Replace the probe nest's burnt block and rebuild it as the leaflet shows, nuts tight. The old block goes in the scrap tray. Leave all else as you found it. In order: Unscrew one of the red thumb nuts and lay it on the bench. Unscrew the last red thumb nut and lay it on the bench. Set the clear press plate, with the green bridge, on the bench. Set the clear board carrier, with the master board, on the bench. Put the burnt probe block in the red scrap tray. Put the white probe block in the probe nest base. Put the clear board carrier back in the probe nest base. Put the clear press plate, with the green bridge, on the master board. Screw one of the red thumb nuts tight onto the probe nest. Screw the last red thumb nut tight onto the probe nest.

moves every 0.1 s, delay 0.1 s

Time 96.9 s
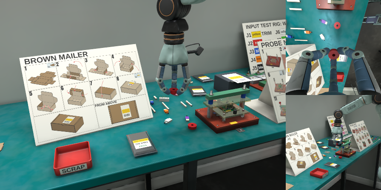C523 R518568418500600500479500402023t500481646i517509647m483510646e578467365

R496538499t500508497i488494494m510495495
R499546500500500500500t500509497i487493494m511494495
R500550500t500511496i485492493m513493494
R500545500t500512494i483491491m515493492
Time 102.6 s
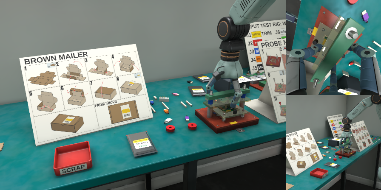C523 R569586435500600500472500596067t500459647i536521647m464521646e588468371

Rt500511497i487492496m513492497
Rt500514497i485491496m515491496
Rt500517496i487490496m514490496
Rt500518496i491490497m509490497
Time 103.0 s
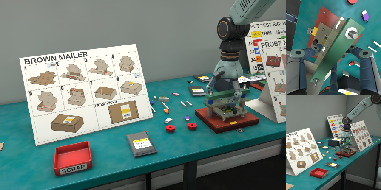C523 R569586435500600500472500596056t500460646i528519645m472519645e588468371

Rt500516497i495489498m506489498
Rt500514497i499490499m502490499
Rt500511498i502492500m498492500
Rt500509498i504494500m496494500
R500498500t500507498i505497500m495496500
R500495500t500506499m495497501
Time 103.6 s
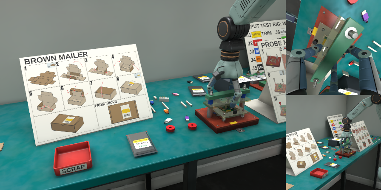C523 R569586435500600500472500596055t500459647i528519646m473519646e588468371

R500487500t500508499m496496500
R500479500t500513497i499492499m501493499
R500471500t500517496i492489497m507488496
R500465500t500519495i491487496m509487495
